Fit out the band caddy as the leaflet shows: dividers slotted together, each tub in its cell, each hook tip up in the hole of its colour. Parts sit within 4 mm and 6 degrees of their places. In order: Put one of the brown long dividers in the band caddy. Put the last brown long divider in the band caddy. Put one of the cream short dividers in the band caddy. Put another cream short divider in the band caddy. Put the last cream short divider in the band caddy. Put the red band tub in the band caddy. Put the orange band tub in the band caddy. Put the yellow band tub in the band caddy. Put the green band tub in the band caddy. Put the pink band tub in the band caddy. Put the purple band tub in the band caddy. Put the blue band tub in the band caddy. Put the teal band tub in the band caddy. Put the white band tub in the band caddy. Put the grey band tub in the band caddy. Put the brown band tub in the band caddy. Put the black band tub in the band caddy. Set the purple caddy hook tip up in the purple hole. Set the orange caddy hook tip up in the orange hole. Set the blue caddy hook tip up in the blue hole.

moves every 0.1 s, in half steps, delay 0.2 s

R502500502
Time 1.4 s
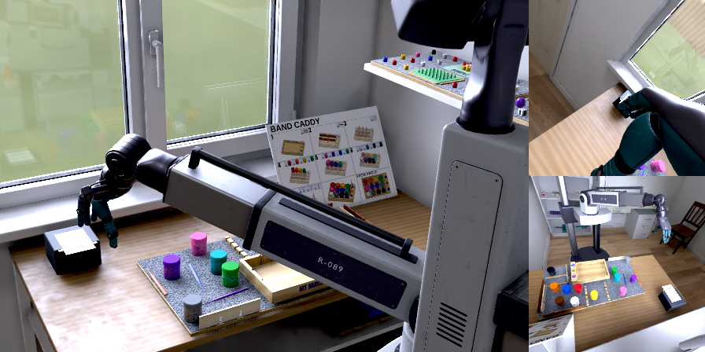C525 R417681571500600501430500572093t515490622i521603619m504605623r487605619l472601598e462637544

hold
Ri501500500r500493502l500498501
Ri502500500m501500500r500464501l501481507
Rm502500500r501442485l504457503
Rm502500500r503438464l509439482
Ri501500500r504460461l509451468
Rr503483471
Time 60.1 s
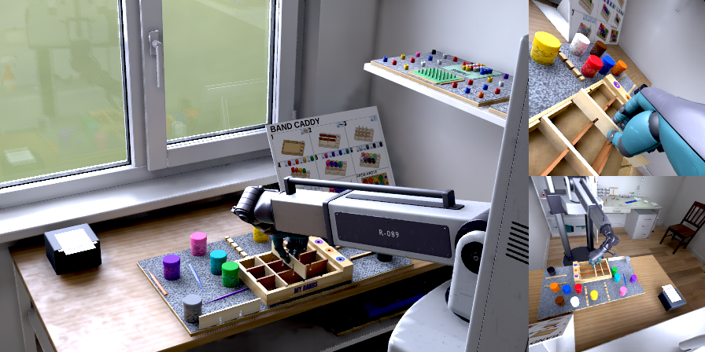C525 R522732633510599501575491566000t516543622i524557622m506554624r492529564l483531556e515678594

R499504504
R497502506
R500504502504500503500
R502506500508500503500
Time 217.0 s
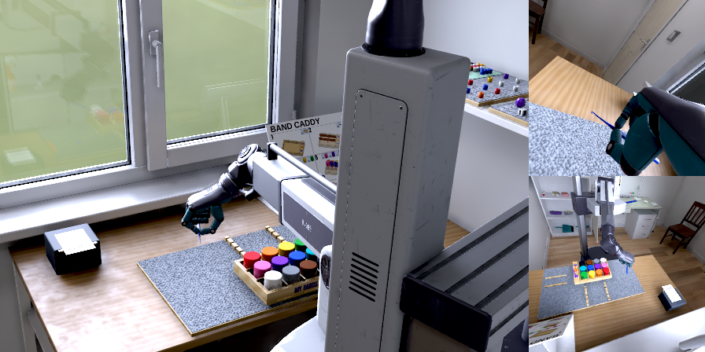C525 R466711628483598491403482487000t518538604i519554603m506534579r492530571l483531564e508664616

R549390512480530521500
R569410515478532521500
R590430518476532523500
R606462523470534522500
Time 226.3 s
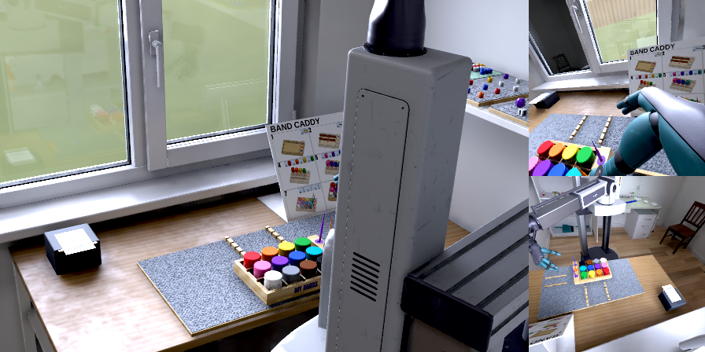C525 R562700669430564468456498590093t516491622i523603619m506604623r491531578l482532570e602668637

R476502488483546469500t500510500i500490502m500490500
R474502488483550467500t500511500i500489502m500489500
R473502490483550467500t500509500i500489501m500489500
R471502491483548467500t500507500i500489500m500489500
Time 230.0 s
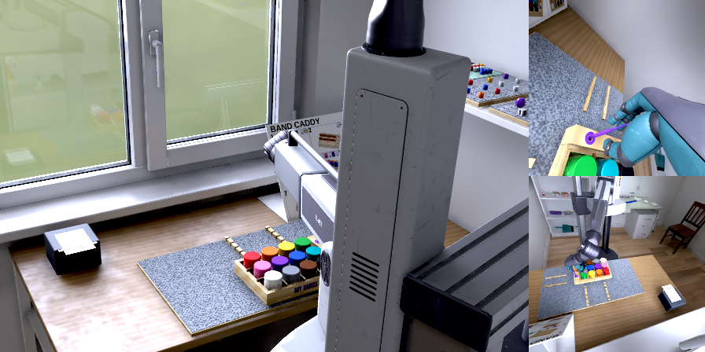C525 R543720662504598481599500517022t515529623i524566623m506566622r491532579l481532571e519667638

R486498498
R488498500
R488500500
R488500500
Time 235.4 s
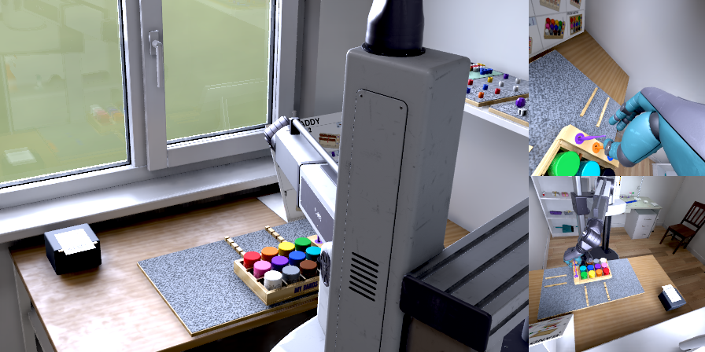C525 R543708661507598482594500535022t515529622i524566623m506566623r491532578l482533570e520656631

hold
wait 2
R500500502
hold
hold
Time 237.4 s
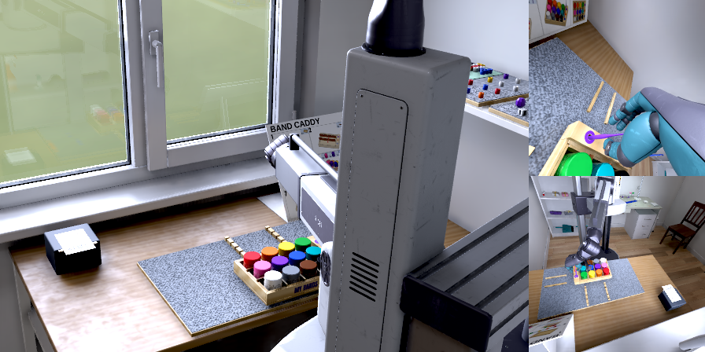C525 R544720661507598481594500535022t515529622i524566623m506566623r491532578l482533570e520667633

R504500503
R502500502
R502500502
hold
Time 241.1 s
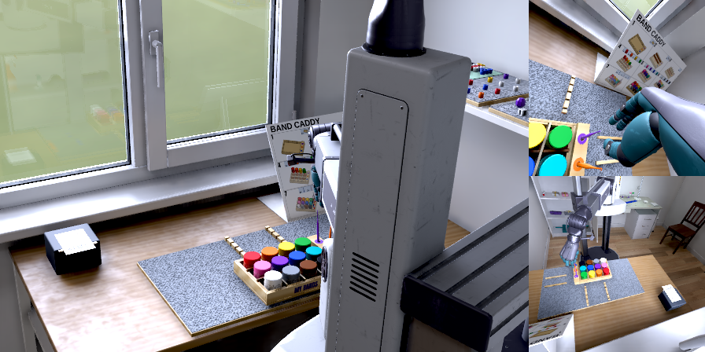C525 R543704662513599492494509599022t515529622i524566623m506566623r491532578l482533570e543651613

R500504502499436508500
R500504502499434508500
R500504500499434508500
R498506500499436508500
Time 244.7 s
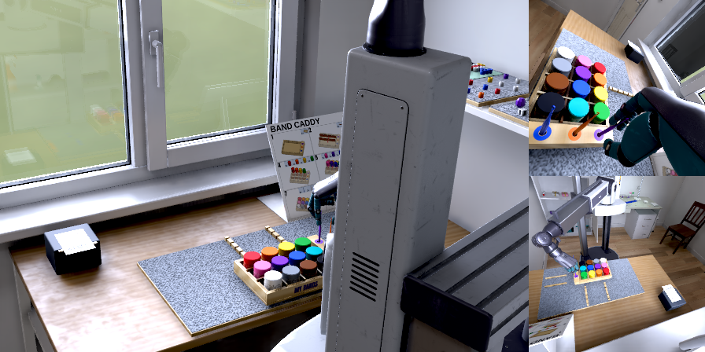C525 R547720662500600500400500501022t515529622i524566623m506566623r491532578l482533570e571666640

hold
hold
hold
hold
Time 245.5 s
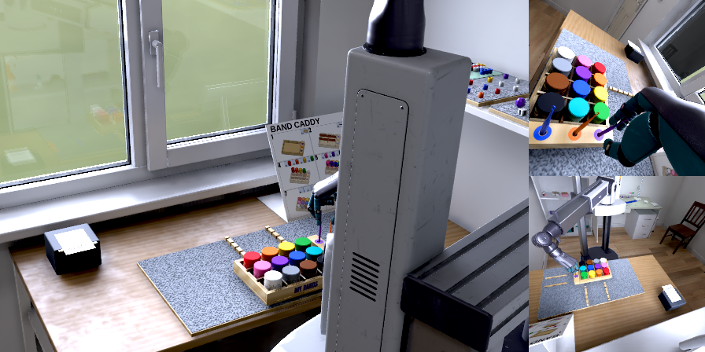C525 R547720662500600500400500501022t515529622i524566623m506566623r491532578l482533570e570666640

R492472501
R496460499
R498446500502500500500
R498434500508500501500t500499500i500501500m500501500
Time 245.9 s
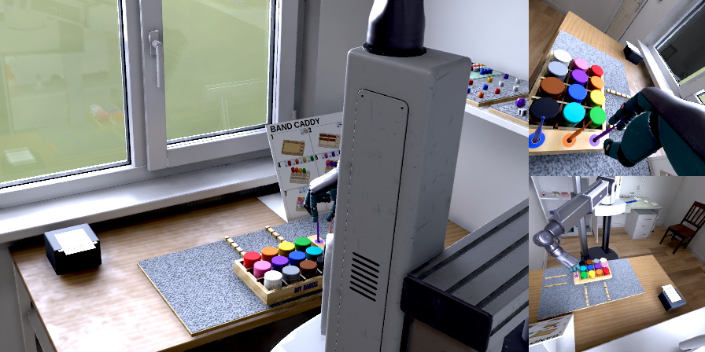C525 R544716662500600500400500500022t515529622i524566623m506566623r491532578l482533570e568664640

R496430497514500500500t500496500i500504500m500504500
R496430497518500499500t500499500i500501500m500501500
R496434497518500499500t500497500i500503500m500503500
R498444498516500501500t500495500i500505500m500505500
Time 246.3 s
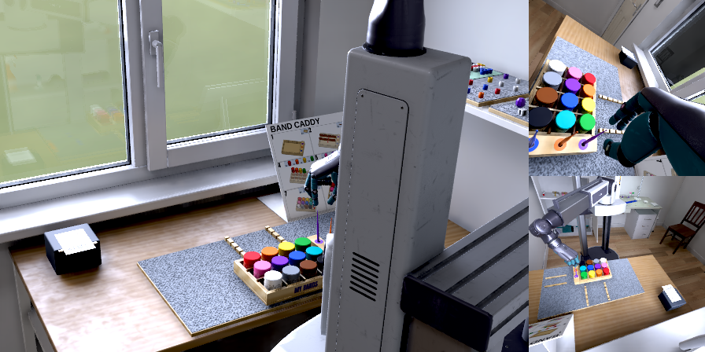C525 R544703662500600506400500501024t515528622i524567623m506567623r491532578l482533570e568652637

R498468498510500502500t500491500i500509500m500509500
R498490500504500501500t500490500i500510500m500510500
hold
hold
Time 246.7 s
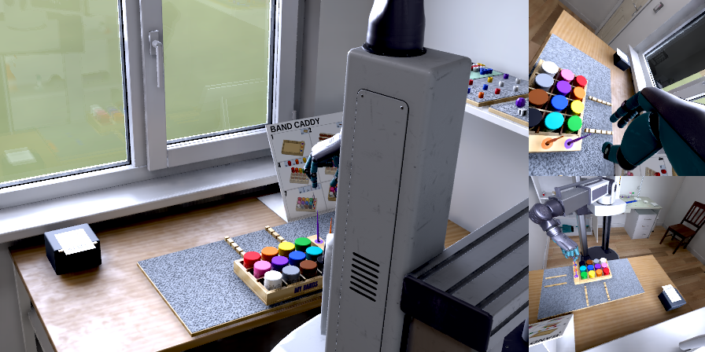C525 R544692661500598518400500501036t515522622i524573623m506573623r491532578l482533570e568642631

R493526503492496499500t500506500i500503500m500497500
R491550505484492499500t500509500i500499500m500493500
R491566505482494499500t500512500i500495500m500490500
R495568503482498499500t500505500i500493500m500489500
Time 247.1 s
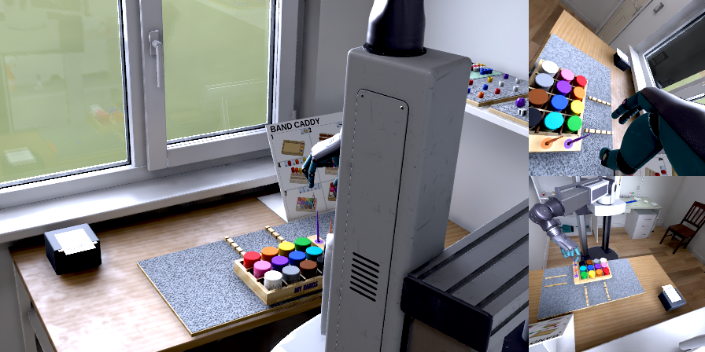C525 R544693662500599516400500499048t515517622i524580623m506579623r491532578l482533570e568644633

R498566502484500499500t500504500i500493500m500495500
R500556502488500500500t500503500i500493500m500496500
R500548502i500492500
R500542502t500504498i500494499m500496499r500499499l501500500
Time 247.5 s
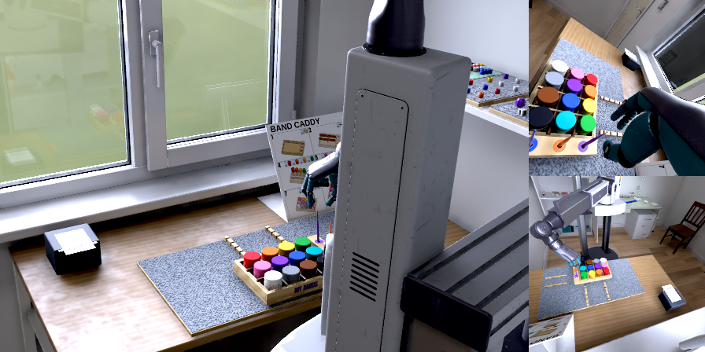C525 R543708662500600503400500497029t515526622i524574623m506568623r491532578l482533570e567656640

R500536500t500501500m500499500
R500528500i500499500
R504516501l500500501
R508506501t500499500
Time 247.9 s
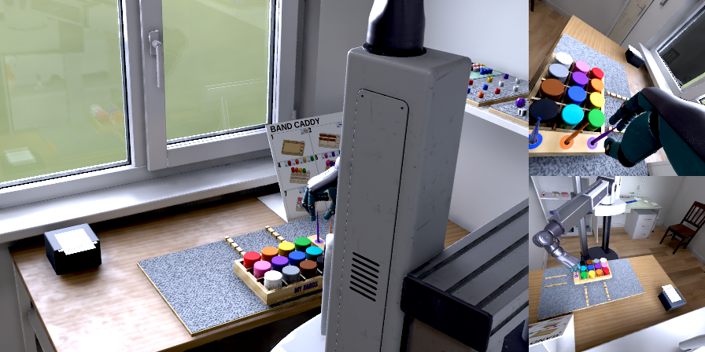C525 R543717662500600500400500497020t515530622i524566623m506565623r491531578l482532570e568665642

R508502499
R506500499i500501500
R506500501
R506500501
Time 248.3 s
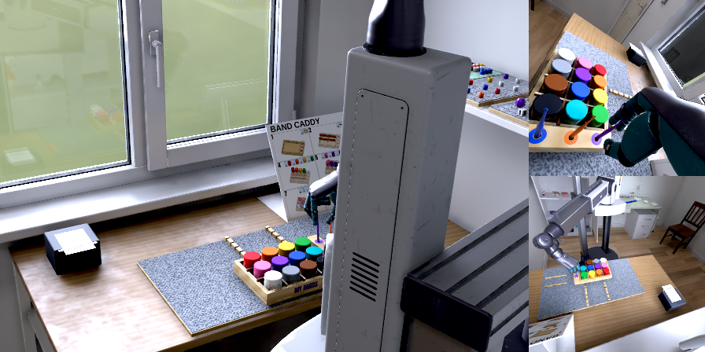C525 R545720662500600500400500497022t515529622i524566623m506565623r491531578l481532570e569667642

R506500501i500499500
R506500501
R504500501
R502498500i500501500
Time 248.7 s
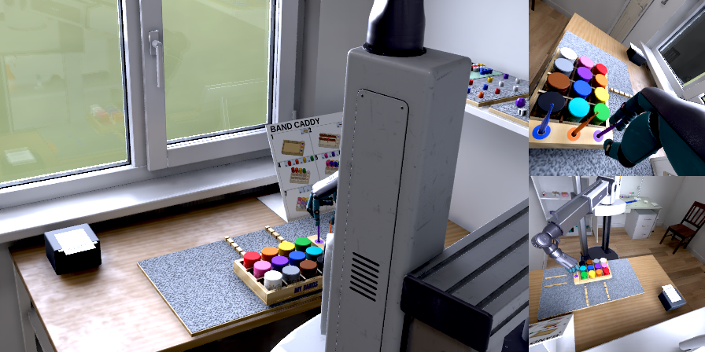C525 R546720662500600500400500497023t515529622i524567623m506565623r491531578l481532570e570667642

R502498500i500502500
R502500500
hold
hold
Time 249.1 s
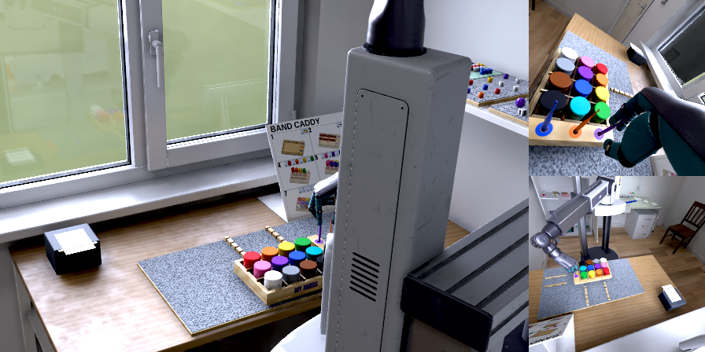C525 R548720662500600500400500497022t515529622i524567623m506565623r491531578l481532570e571667642

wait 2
R500498500
R500496500
R500492502
R498490502
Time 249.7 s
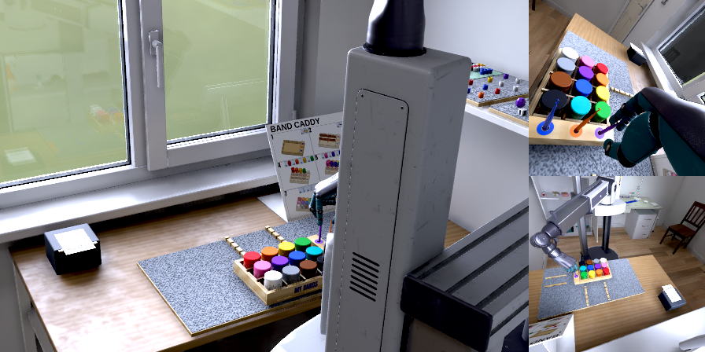C525 R548720662500600500400500497023t515529622i524568624m506565623r491531578l481532570e572667642

R496490499
R494490499
R494490501
R490490500
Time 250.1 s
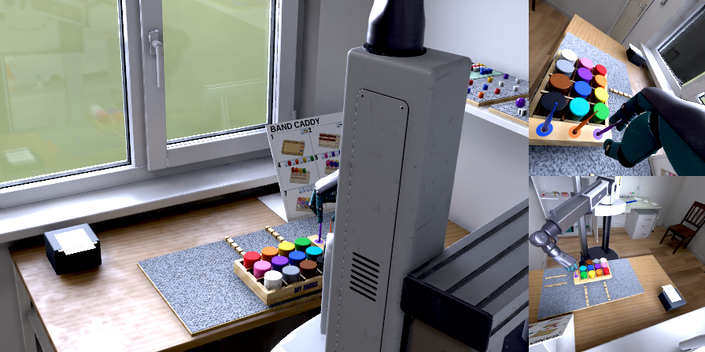C525 R548718662500600500400500497023t515529622i524568624m506565623r491531578l481532570e572665642

R488490500
R488482500
R492472501
R494456499502500498500
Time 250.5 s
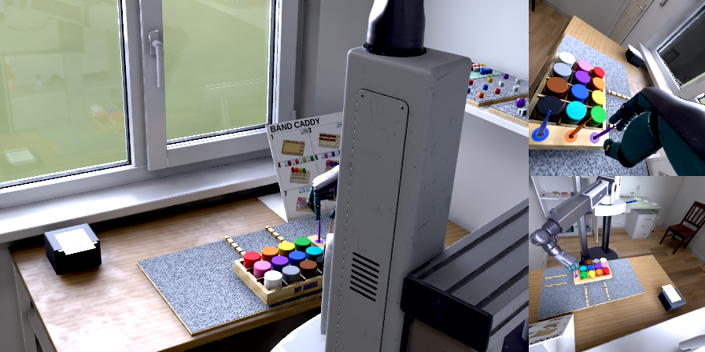C525 R546715662500600500400500497023t515529622i524568624m506565623r491531578l481532570e570663642

R496442499508500499500i500499500m500501500
R496434497514500500500t500496500i500502500m500505500
R494434497518500501500t500499500i500499500m500501500
R494438497518500501500t500497500i500502500m500503500
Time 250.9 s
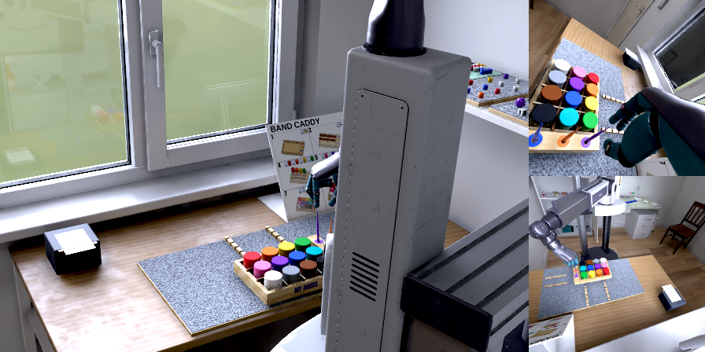C525 R545705662500600504400500497023t515529622i524568624m506566623r491531578l481532570e569655640

R494446497516500501500t500495500i500506500m500505500
R496466499512500500500t500491500i500510500m500509500
R496490499t500490500i500510499m500510500
hold
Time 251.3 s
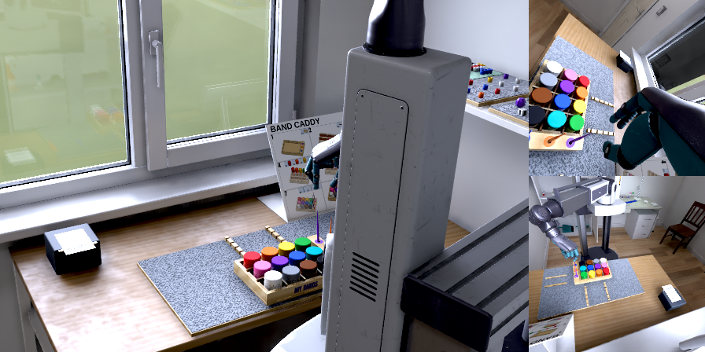C525 R544692662500599517400500497032t515524622i524572624m506571623r491531578l481532570e568643633

hold
R494524501492492501500t500505500i500506500m500497500
R489548502484486499500t500510500i500501500m500493500
R491564505480488499500t500512500i500497500m500490500
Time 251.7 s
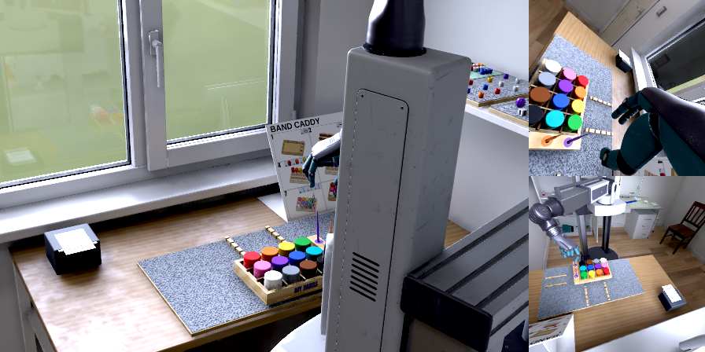C525 R544692662500598518400500497048t515516622i524580623m506579623r491531578l481532570e568642632

R495568503482496499500t500504500i500491500m500494500
R498566502484500497500t500503500i500490500m500494500
R500556502488500498500t500503500i500489500m500496500
R500550502i500494500
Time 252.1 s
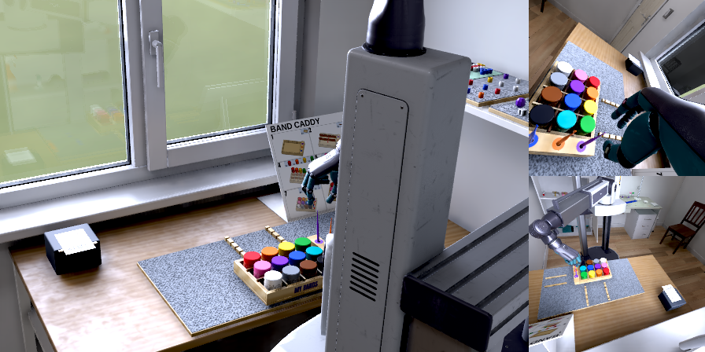C525 R543706662499600504401500490032t515526622i524576623m506570623r491531578l481532570e567653641

R498542500498500500500t500500499i500496500
R498534500t501504499i500497500m500497499r500500498l501500499
R500526500t500501500m500499500r500501500l501500500
R504518501r500501500
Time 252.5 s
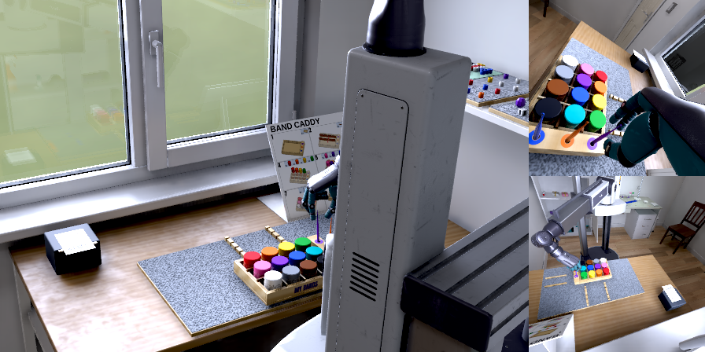C525 R543716662500600500401500489024t515528622i524568623m506567623r491531578l481532570e567663644

R508508501r500500501
R510502502t500499500
R508500501
R506500503
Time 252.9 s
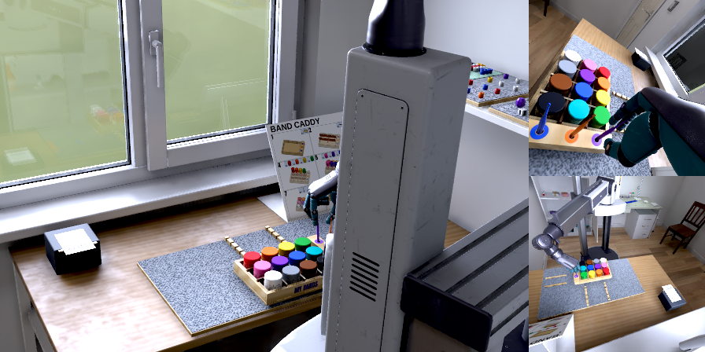C525 R545720662500600500401500489021t515529622i524566623m506566623r491532578l482532570e568667644

R504500503r500500499
R504498501
R504498501
hold
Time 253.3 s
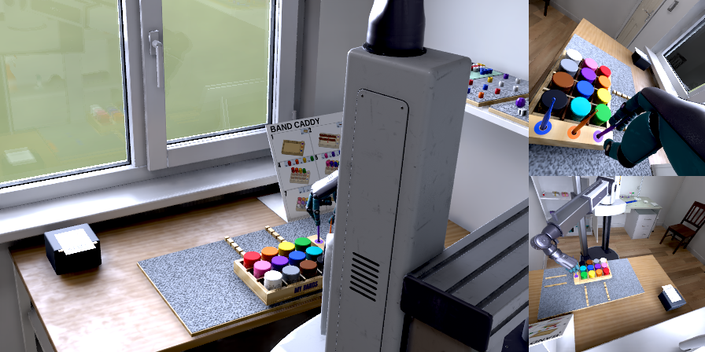C525 R546720662500600500401500489022t515529622i524566623m506566623r491532578l482532570e570667644

hold
hold
R494500499
R492500499
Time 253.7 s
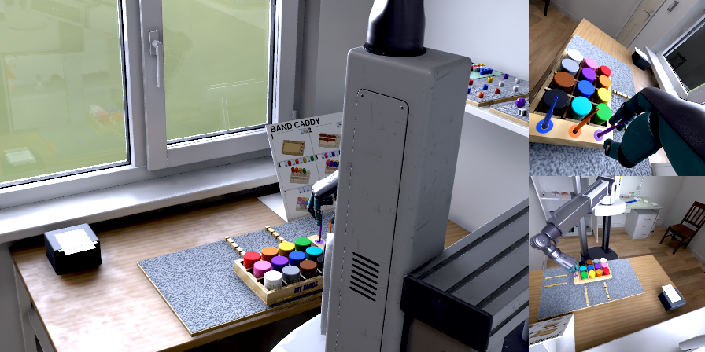C525 R547720662500600500401500489022t515529622i524566623m506566623r491532578l482532570e570667644

R490498500
R488496500
R488486498
R490478498
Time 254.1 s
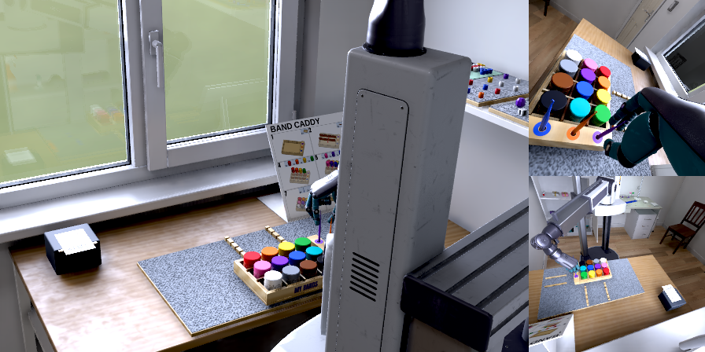C525 R545719662500600500401500489022t515529622i524566623m506566623r491532578l482532570e569667644

R494470499
R498462500
R498450500504500501500
R498440500508500499500t500499500i500502500m500502500
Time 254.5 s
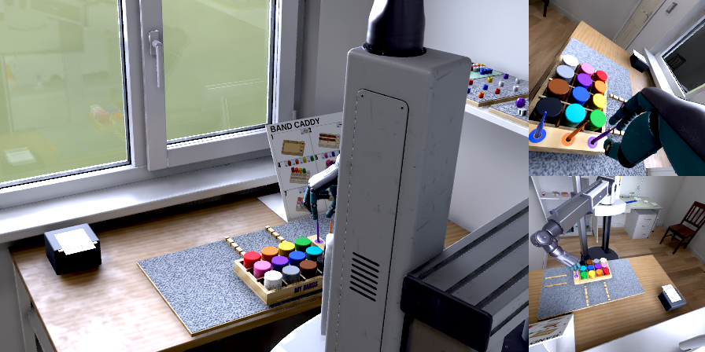C525 R544714662500600500401500490022t515529622i524566623m506566623r491532578l482532570e568663644

R498436498512500500500t500495500i500505500m500505500
R500434498518500503500t500499500i500501500m500501500
R500436498520500503500t500497500i500503500m500503500
R498446498518500501500t500495500i500505500m500505500
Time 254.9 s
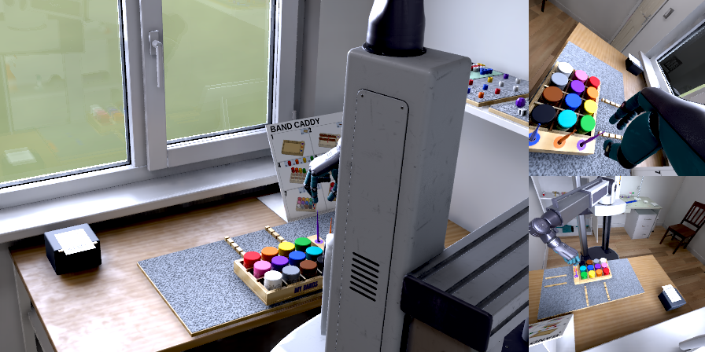C525 R544703662500600506401500490025t515528622i524568623m506568623r491532578l482532570e568652641

R498468500t500491500i500509500m500509500
R498490500t500490500i500510500m500510500
hold
Ri500503500
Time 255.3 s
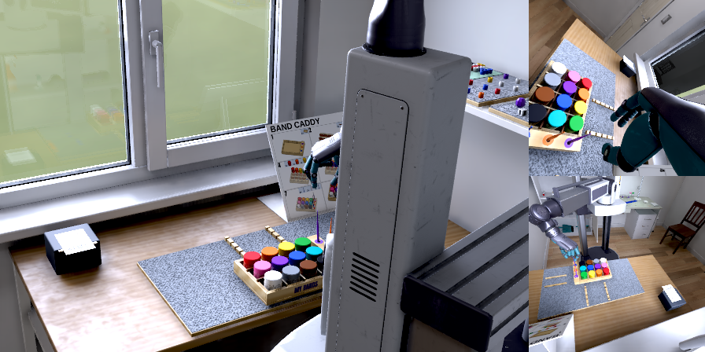C525 R544691662499598517401500490040t515520622i524575623m506575623r491532578l482532570e568642635

R498500500500502500500
R498498500500512502500
R498498502498524502500
R498496502495538503500
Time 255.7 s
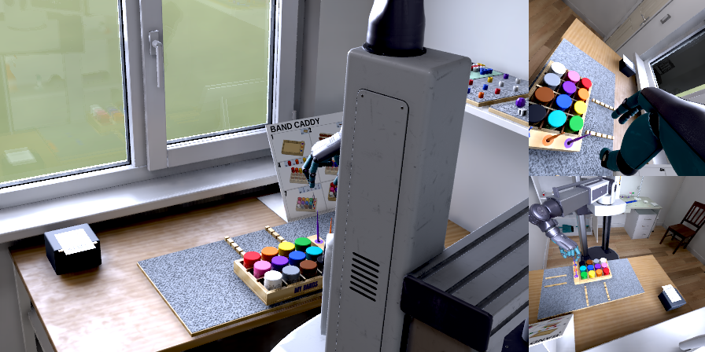C525 R544691662499598517400500491050t515515622i524580623m506580623r491532578l482532570e568642634

R498496500493550503500
R500496498493558505500
R498496498493558505500
R498496498493558503500
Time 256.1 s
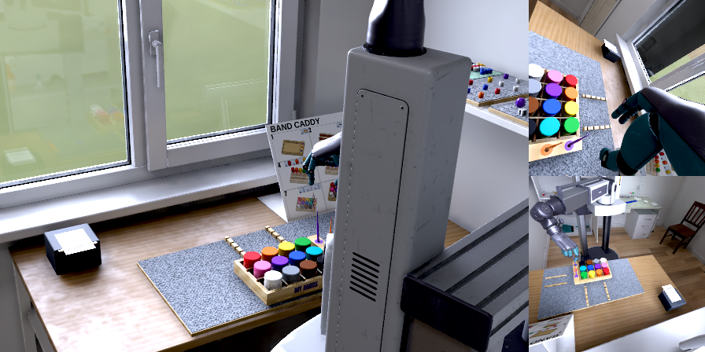C525 R544691662501599514401498517050t515515622i524580623m506580623r491532578l482532570e568642629

R500498498493558503500
R501500496493558505500
R501500496493558505500
R500500498493556503500
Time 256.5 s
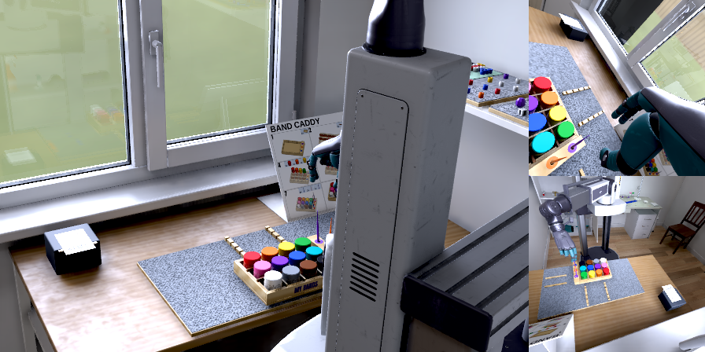C525 R545690661502600507422497562050t515515622i524580623m506580623r491532578l482532570e565642619

R500500498493554503500
R500502498493544503500
R498502500496530501500
R498500500498516500500
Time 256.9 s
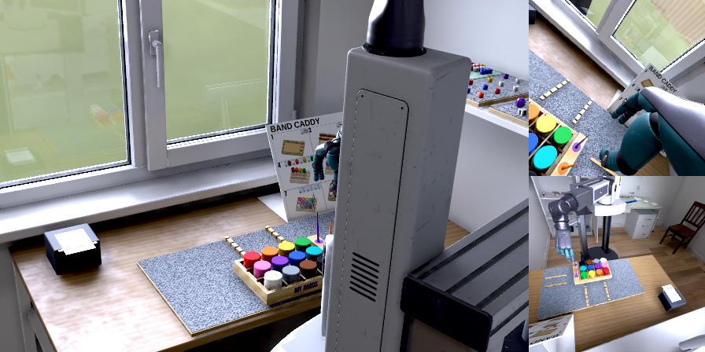C525 R545690660500600501453499589050t515515622i524580623m506580623r491532578l482532570e560641612

R498500500
hold
hold
R496504501500488500500t500502500i500501500m500498500
R496508501500476500500t500506500i500497500m500494500
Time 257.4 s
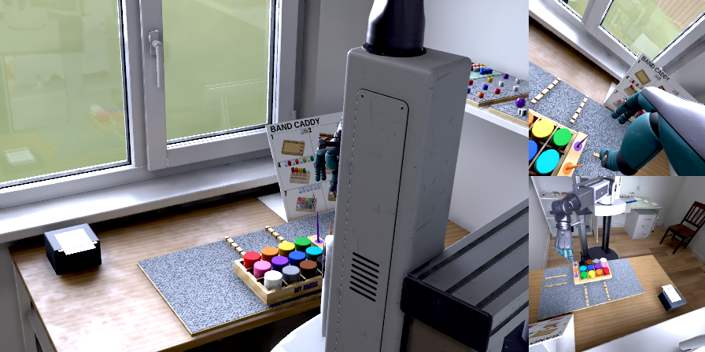C525 R545690660500600500463500593050t515515622i524580623m506580623r491532578l482532570e557641610

R495512503500470500500t500509500i500494500m500491500
R493514503500466500500t500510500i500491500m500489500
R491520503500464500500m500494500
R493524503500462500500t500502500i500493500m500494500
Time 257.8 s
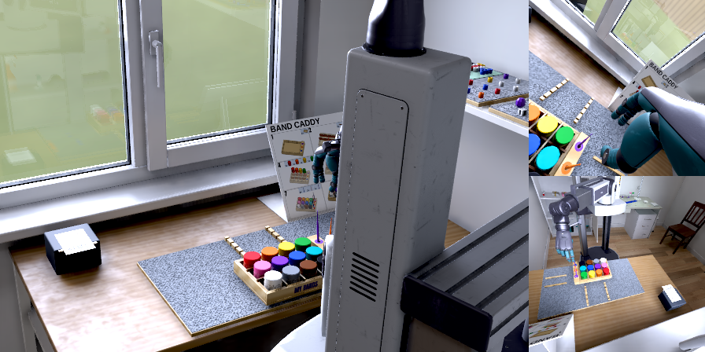C525 R545692660500600500450500587041t515520622i524577623m506575623r491532578l482532570e559643613

R493526503500462500500t500502500i500494500
R493528503500462500500t500499500i500497500m500498500
R493528503500462502500t500505499i500496499m500497499r500499497l501500499
R493530503500464502500t500501500i500499500m500500499r500500499l500501501
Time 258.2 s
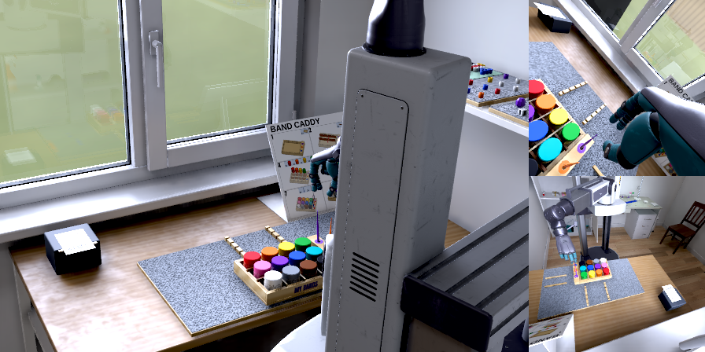C525 R544697660500600500428500569026t515526622i524568623m506567623r491532578l482532570e563647619

R493528503500468500500t500501500i500498500m500499500
R496526501500474500500t500502500i500498500m500499500r500499498l501500499
R496530501500480500500t500501500i500501500m500501500r500499500l500500501
R498536502498488500500i500501500
